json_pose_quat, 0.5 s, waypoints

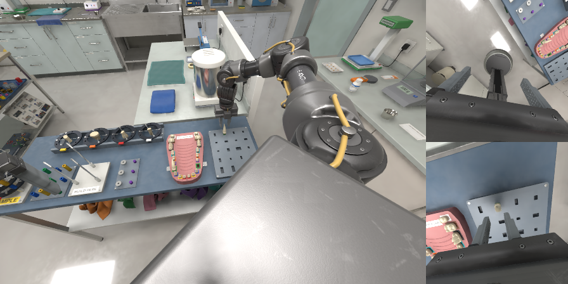R 478 -545 98, 0 0 -100, -62 -79 0, 31. L 370 112 463, 0 0 -100, 0 -100 0, 110. Base. Head -47 52. Camera 101 -56 719, 43 -45 -78, -73 -69 0
{"right": {"position": [0.478, -0.545, 0.098], "rotation": [0.002, -0.945, 0.326, 0.000], "gripper": 0.031}, "left": {"position": [0.370, 0.112, 0.463], "rotation": [0.000, 1.000, 0.001, 0.001], "gripper": 0.110}, "base": [0.000, 0.000, 0.000], "head": [-0.813, 0.901]}

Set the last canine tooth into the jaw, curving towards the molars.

{"right": {"position": [0.479, -0.550, 0.038], "rotation": [0.001, -0.946, 0.323, 0.001]}, "left": {"position": [0.371, 0.112, 0.463], "rotation": [0.000, 1.000, 0.001, 0.000]}}
